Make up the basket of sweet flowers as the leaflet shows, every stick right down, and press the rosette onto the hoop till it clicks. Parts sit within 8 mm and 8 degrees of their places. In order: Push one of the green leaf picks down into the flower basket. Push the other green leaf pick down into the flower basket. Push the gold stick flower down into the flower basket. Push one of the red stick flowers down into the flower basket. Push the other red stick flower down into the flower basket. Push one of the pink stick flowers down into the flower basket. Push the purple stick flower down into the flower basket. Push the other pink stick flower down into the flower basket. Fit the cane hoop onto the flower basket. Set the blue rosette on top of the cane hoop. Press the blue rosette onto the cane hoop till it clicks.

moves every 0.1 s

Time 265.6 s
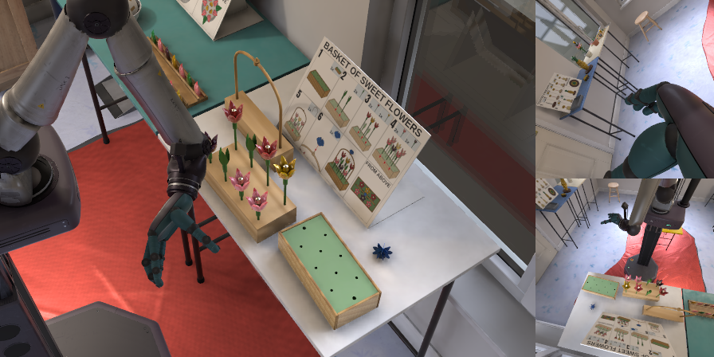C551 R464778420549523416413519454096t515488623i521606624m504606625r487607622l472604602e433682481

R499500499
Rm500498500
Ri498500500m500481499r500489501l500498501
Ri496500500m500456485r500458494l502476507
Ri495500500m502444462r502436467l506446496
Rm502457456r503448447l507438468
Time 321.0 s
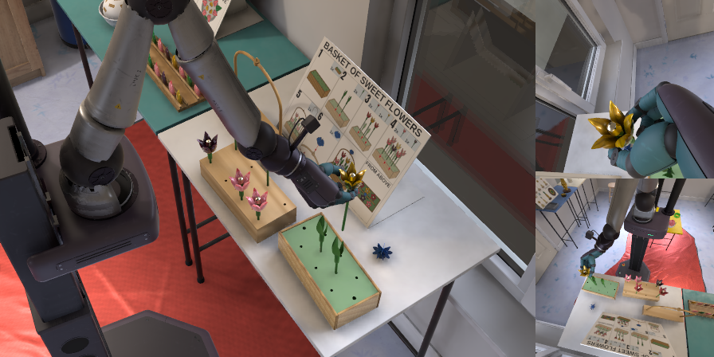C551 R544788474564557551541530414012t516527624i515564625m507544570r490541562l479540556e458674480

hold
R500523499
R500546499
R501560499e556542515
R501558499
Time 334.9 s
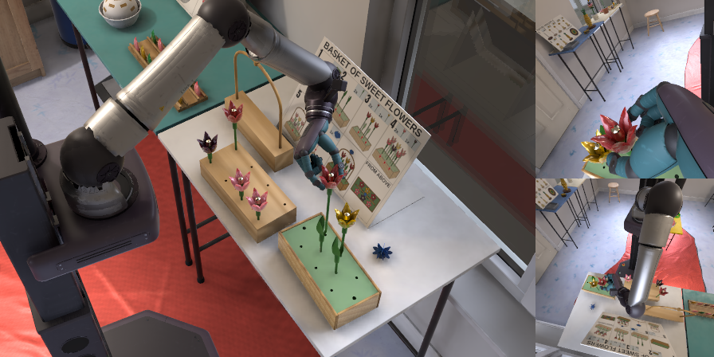C551 R535804490548556432418500442023t515519624i515570625m507543571r490541563l478539557e480715513

hold
hold
R499499498
hold
hold
hold
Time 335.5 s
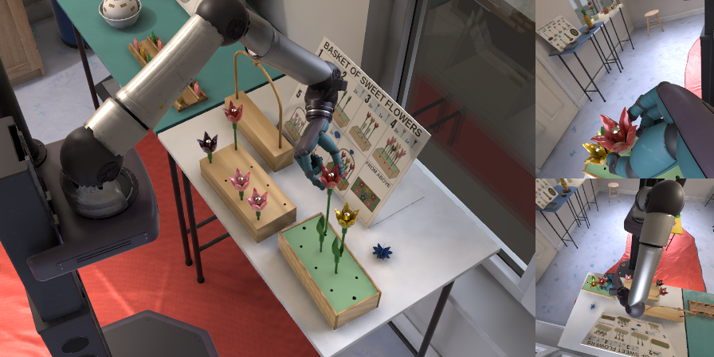C551 R535804489548556432418500442023t515519624i515570625m507543571r490541563l478539557e479714513

R499507499
R499514500
R499517500
R499514500
R499509499
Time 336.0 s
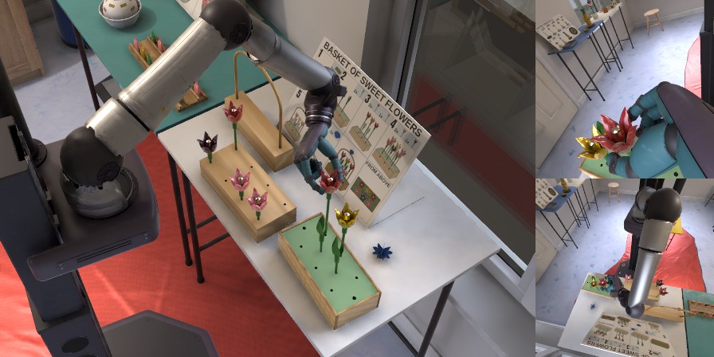C551 R535809490548556432418500442023t515519624i515570625m507543571r490541563l478539557e481718514

R499506499
R500506499
R500507499
hold
R499503498
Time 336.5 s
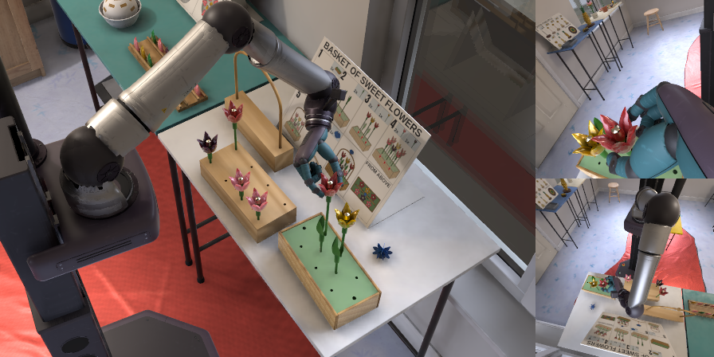C551 R535812490548556432418500442023t515519624i515570625m507543571r490541563l478539557e481720514

hold
hold
hold
R500503498501500500500
R500507498
R501512497
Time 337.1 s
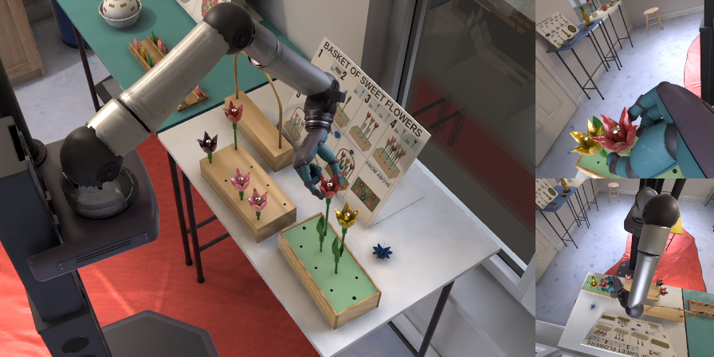C551 R535813490548556432418500442023t515519624i515570625m507543571r490541563l478539557e482721514

R501516497501500501500
R501518498e512514492
R500519498
R499515498
R499511499
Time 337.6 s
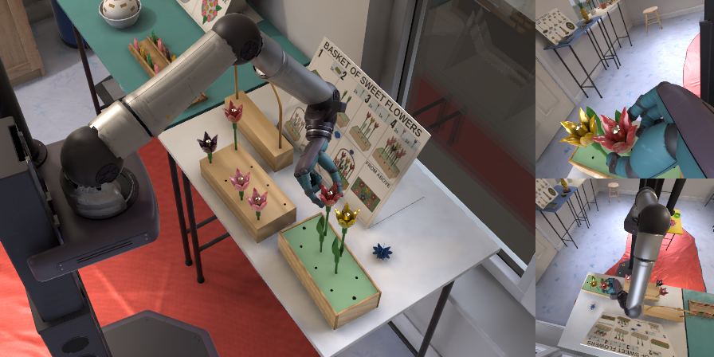C551 R535820489547557433418500442023t515519624i515570625m507543571r490541563l478539557e485726513

R499506499
hold
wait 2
R499500500t500502500l500500499
R498499501t500501500i500499500l500500499
R496497504t500499500i500501500l500500501
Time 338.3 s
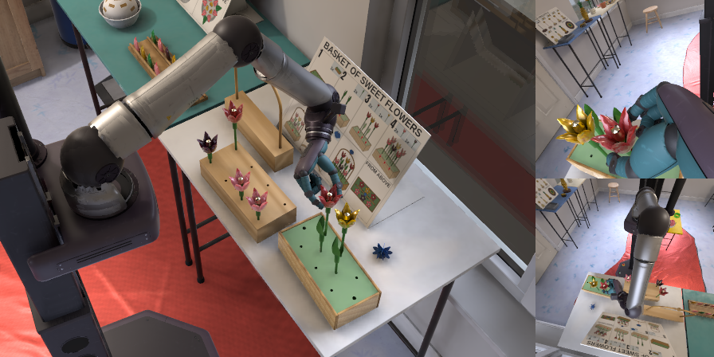C551 R535822490547557433418500442023t515519624i515570625m507543571r490541563l478539557e486727513

R494494506t500497500i500504500l500500501
R492485508t500495500i500505500
R492475508t500487500i500516500m500500502r500500502l500500501
R494471506i500513500
R496474504t500493500m500500503l501500502
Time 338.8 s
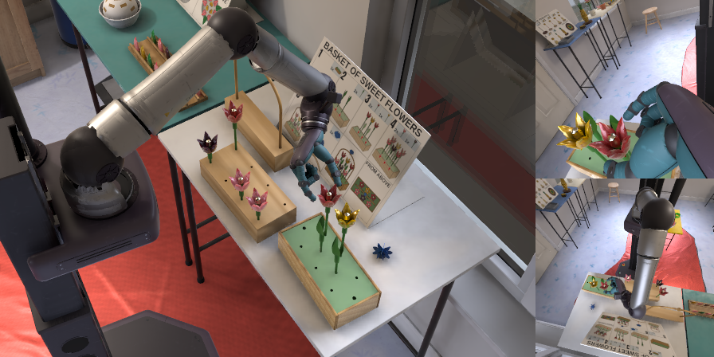C551 R533816493547557433418500442037t515511624i515582625m507543572r490541564l478539558e483722513

R498483502r500499501
Rr500499501
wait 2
R499499498
hold
R497498501501499500500
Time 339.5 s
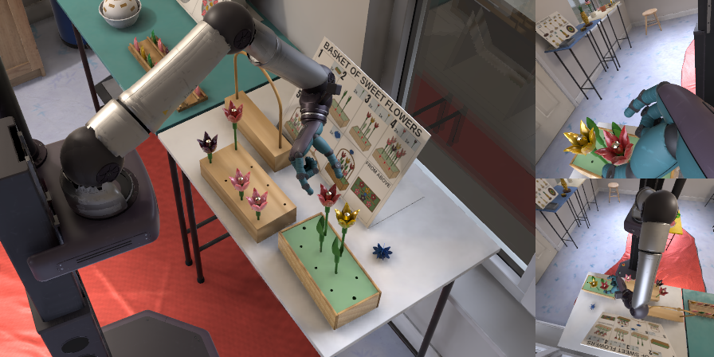C551 R532811494547557433418500442044t515506624i515587625m507543574r490540565l479539560e482719513

R493497505502497501500
R485494513503493502500
R476491521505488504500
R470489528507484506500e474470507
R467488531508481507500e472467505
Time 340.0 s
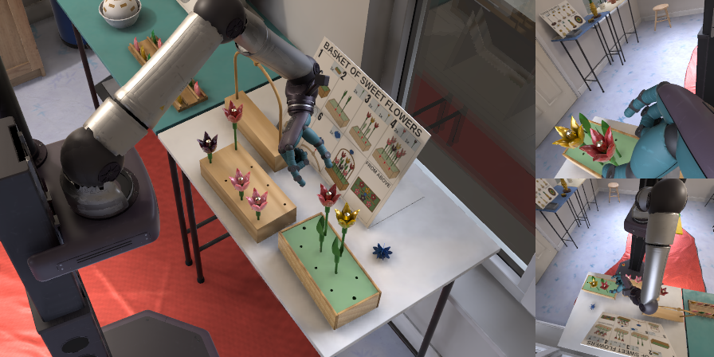C551 R526809500552562441425500433044t515506624i515587625m507543574r490540565l479539560e477712514

R467488531508479508500
R468488530508478509500
R469488528507478510500
R471488527507478510500
R472489527506478510500
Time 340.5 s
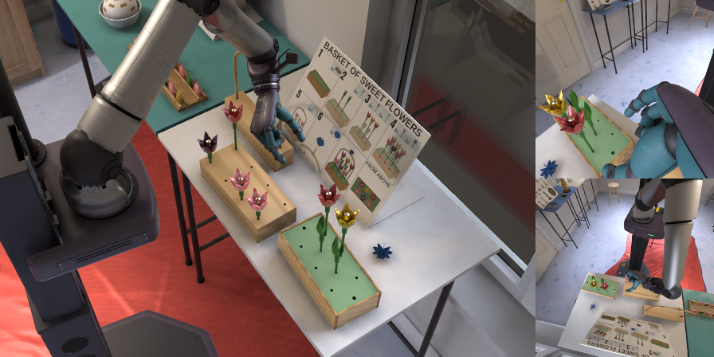C551 R513805514558574466449500414044t515506624i515587625m507543574r490540565l479539560e466699513

R473489527505478511500
R473489526504478511500
R474489526504478511500
R474490526503478512500
R474490526503478512500
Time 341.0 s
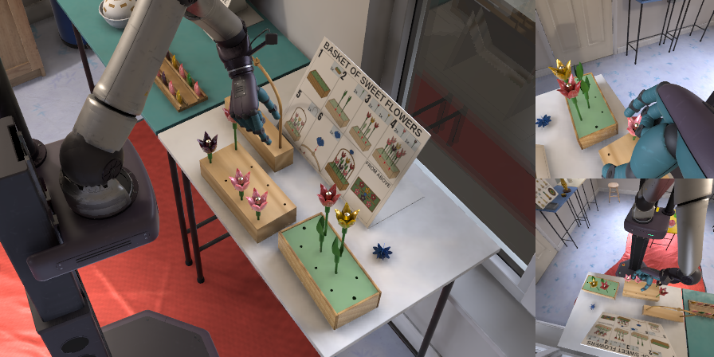C551 R502801527552584489479500402044t515506624i515587625m507543574r490540565l479539560e459690509

R474489526502478512500
R473489527501479512500
R473489528500478512500
R472489530499478512500
R472489531499478512500e489494499
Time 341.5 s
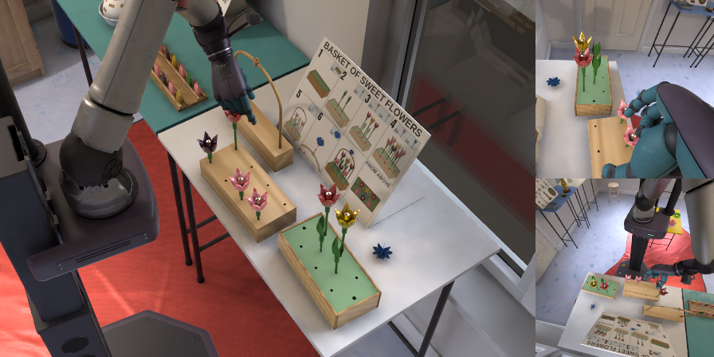C551 R491797539538592504510500401044t515506624i515587625m507543574r490540565l479539560e455685506

R470488533498478511500
R470488532498480510500
R472489531497482509500
R476491525498486508500
R482493519498490506500
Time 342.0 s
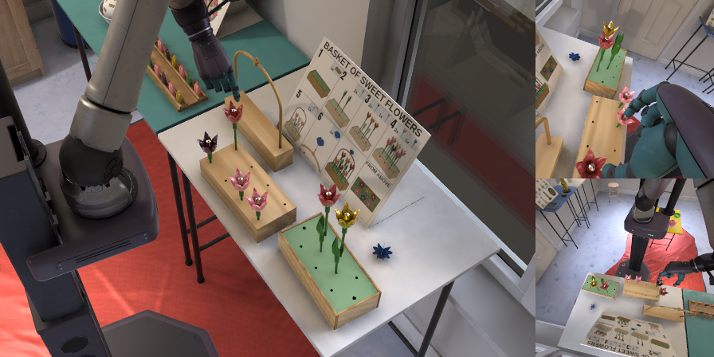C551 R479793553522597509537500407044t515506624i515587625m507543574r490540565l479539560e452685508

R488495511499494503500
R493497506
hold
hold
hold
